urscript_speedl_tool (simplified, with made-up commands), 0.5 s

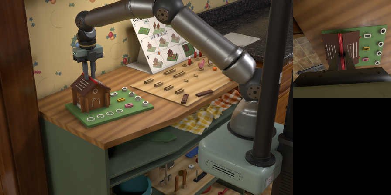R -231 603 1487, 0 100 0, 84 0 54, 19. Base. Camera 748, 0 43 90, 100 1 0

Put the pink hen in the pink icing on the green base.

speedl(in_tool([0.010, 0.090, -0.054, 0.00, 0.00, 0.07]), a=5)
rq_move(205)
set_base([0.000, 0.000, 0.000])
